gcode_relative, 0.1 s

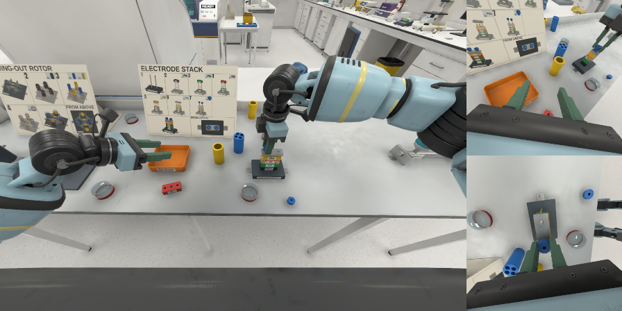R 533 -113 131, 0 0 -100, -100 -10 0, 22. L 496 217 159, 57 -58 -57, -71 -70 0, 56. Base. Head 0 49. Camera 173 0 500, 66 0 -75, 0 -100 0

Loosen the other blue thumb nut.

T1 G91 G1 X0.0 Y0.0 Z0.0 A0.0 B0.0 C11.7 S0.0
